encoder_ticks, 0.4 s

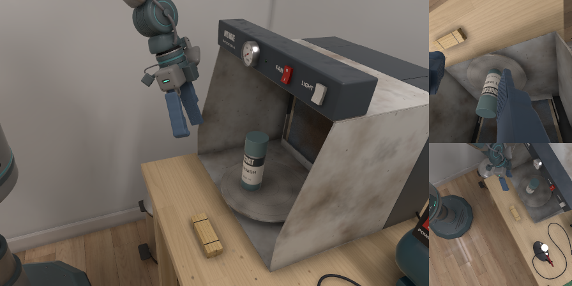R joints -34 40 105 -36 19 61, 576 309 194, 38 2 -93, -10 100 -2, 74. Torso joints 306. Camera 854 -285 554, -30 79 -54, 92 38 4
1663,2509,3238,1637,2262,2740,74,306

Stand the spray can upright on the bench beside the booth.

1647,2561,3250,1015,2214,3340,74,306
